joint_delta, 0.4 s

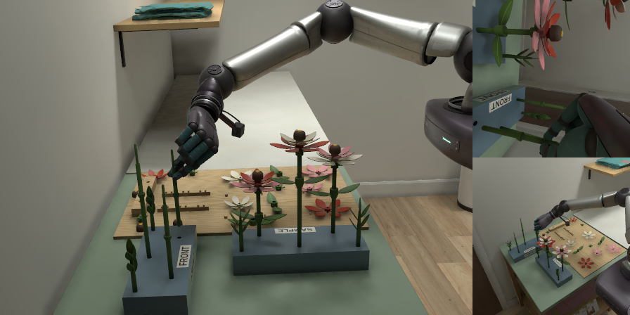R joints 40 80 70 76 -7 39 -147, 687 143 176, 68 42 -61, -49 87 6, 0, tips 15 37 125, 16 54 126, 7 45 63, -10 42 56, -22 42 51. Torso joints 711. Base. Camera 572 1075 532, 0 -94 -33, -100 1 -4

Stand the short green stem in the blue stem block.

R495509496496492500489500t502513496i502487495m500500500r499500501l501500500
